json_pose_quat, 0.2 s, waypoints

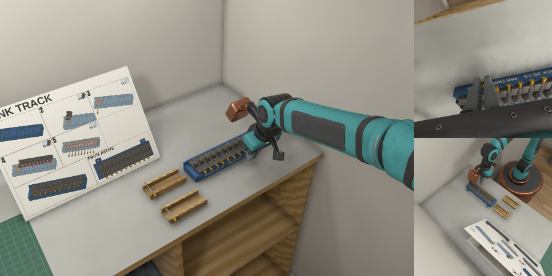R 672 93 36, 32 10 -94, -29 96 0, 7. Camera -109 496 824, 73 -24 -64, -32 -95 0
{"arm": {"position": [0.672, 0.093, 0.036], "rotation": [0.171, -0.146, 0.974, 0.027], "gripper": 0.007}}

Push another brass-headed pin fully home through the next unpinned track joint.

{"arm": {"position": [0.691, 0.099, 0.036], "rotation": [0.172, -0.147, 0.974, 0.027], "gripper": 0.000}}
